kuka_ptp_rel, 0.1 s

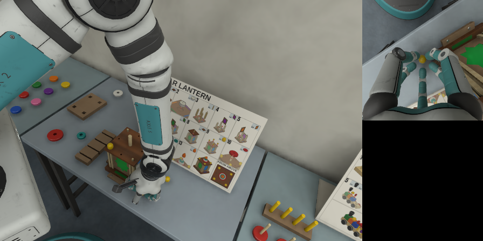R joints 11 45 127 40 17 -81, 415 -18 31, -5 20 -98, 86 51 6, 30, tips 0 -23 146, 22 -7 147, 14 19 146, -14 19 146, -22 -7 146. Torso joints 784. Base. Camera 214 -346 755, 50 51 -70, 79 -59 13

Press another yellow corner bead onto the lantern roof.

PTP_REL {A1 0.02, A2 0.55, A3 -0.21, A4 0.77, A5 -0.25, A6 -0.82}
GRIP(30.6)
SET_index({index_x -0.4, index_y 0.9, index_z 0.0})
